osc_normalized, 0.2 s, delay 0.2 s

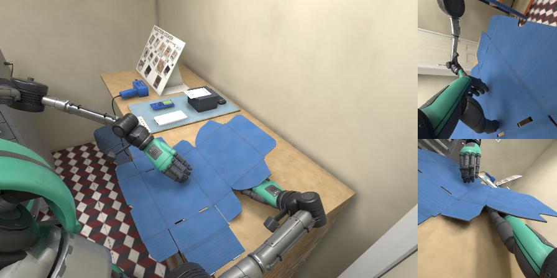R 557 -290 782, 9 25 -96, 30 91 27, 29, tips 55 103 75, 26 141 100, 4 153 102, -18 145 97, -40 122 85. L 462 -39 817, 57 -18 -80, 23 97 -6, 70, tips 12 -3 124, 20 -88 126, 4 -89 125, -12 -90 122, -28 -92 108. Base. Camera 114 -427 1366, 63 48 -61, 65 -76 7

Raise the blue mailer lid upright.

[0.027, 0.083, 0.124, 0.176, -0.056, 0.024, 0.43, 0.006, 0.005, -0.005, 0.000, 0.000, 0.000, 0.000, 0.000, 0.000, 0.000, 0.000, 0.000, 0.000, 0.000, 0.000, 0.001, -0.003, -0.001, 0.000, 0.000, 0.000, -0.45, 0.011, -0.006, 0.004, 0.000, 0.000, 0.000, 0.000, 0.000, 0.000, 0.000, 0.000, 0.000, 0.000, 0.000, 0.000, 0.000, 0.000, 0.000]
